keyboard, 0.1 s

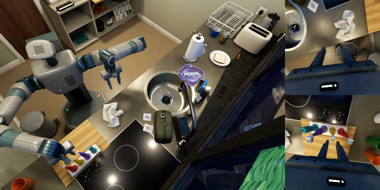R -391 1009 123, 0 100 0, -70 -1 -71, 32. L -158 947 591, 5 100 -7, -81 0 -58, 60. Base. Camera 2065, 4 88 48, 100 -4 0

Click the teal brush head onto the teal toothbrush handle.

R> a19 f6 w2
